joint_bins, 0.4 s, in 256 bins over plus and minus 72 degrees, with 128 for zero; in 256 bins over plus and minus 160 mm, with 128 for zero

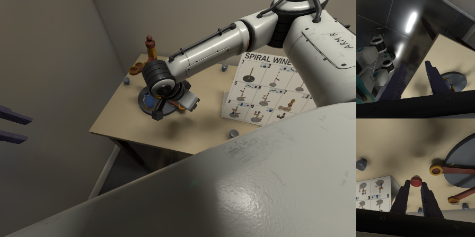R joints 95 27 -107 115 73 -104 153, 423 -205 136, 22 -50 -84, 91 42 -1, 27. L joints 82 65 -63 103 105 -100 -51, 430 284 258, -1 -29 -96, 100 -4 0, 47. Torso joints 389. Base. Head -23 57. Camera 134 -27 544, 50 -21 -84, -39 -92 0

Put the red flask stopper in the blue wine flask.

131 108 131 105 125 135 102 48 128 128 128 128 128 128 128 93 128 128 128 128 128 128
